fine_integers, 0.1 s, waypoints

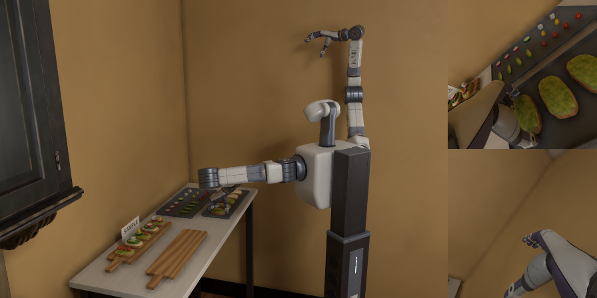R 376 -179 867, 58 37 -72, 63 36 69, 96, tips 15 -12 123, 21 106 124, 4 106 125, -13 107 122, -28 104 102. L 474 368 18, 0 0 -100, -71 -70 0, 57, tips 15 3 124, 15 -96 126, 6 -44 70, -10 -40 63, -21 -40 56. Base. Camera -1286 1208 871, 86 -44 -25, -45 -89 -2
37621,-17898,86727,13054,22907,9337,9600,1494,-1203,12307,2112,10564,12424,395,10633,12533,-1255,10668,12163,-2812,10437,10222,47399,36750,1754,28981,-12094,9,5743,1528,281,12437,1525,-9561,12552,601,-4363,7038,-998,-4012,6277,-2111,-4011,5627,0,0,0

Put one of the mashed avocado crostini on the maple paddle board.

37692,-17857,86668,13109,22929,9318,9600,1492,-1200,12307,2112,10562,12425,393,10631,12533,-1256,10666,12164,-2813,10435,10223,47347,36769,3952,28905,-12276,26,4243,1522,-39,12507,1533,-9271,12552,599,-4360,7018,-997,-4111,6166,-2063,-4020,5627,-9,3,-8
